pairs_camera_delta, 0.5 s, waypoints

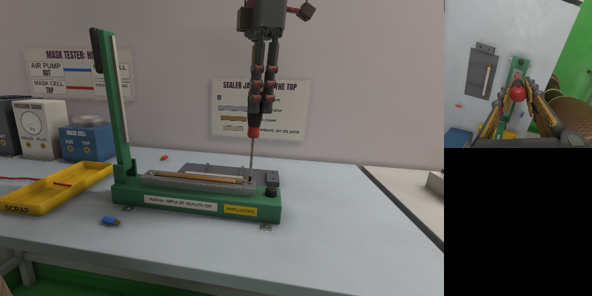R 71 -93 480, -3 96 29, 16 29 -94, 31. Base. Camera 296, 3 -96 -29

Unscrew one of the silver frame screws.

position x=+0 y=-6 z=-5 rotation rx=-0.5 ry=+17.6 rz=+5.2 grip=-31 | base forward=+0 left=+0 turn_left=+0.0
